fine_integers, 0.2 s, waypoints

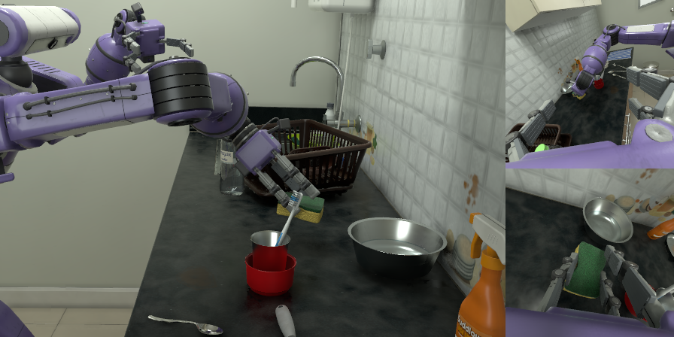R 712 27 117, 69 -28 -67, -21 -96 19, 46. L 395 278 384, 48 -83 -27, -88 -46 -12, 128. Camera 548 -1109 505, 5 96 -28, 100 -4 3
71189,2654,11712,26516,-1694,11239,4634,39548,27848,38374,17914,-11899,14517,12799

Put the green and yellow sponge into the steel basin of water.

75792,335,13712,26815,-1261,11135,4502,39558,27842,38476,17911,-11906,14522,12800
